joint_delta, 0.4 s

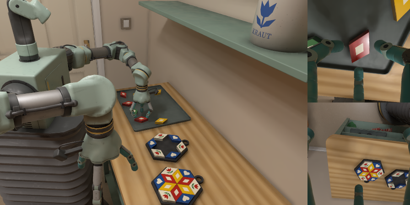R joints -16 119 26 120 -92 99 99, 355 -372 284, 0 0 -100, 0 100 0, 142, tips 0 -82 147, 71 41 147, -71 41 147. L joints 79 58 -92 121 -132 100 5, 409 277 50, 0 0 -100, 88 -47 0, 56, tips 0 37 147, 31 -18 147, -31 -18 147. Torso joints 394. Base. Camera 468 -773 749, 0 86 -51, 100 2 4

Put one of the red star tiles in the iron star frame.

L483494496495488487508499t500500500i500500500m500500500 B500500500
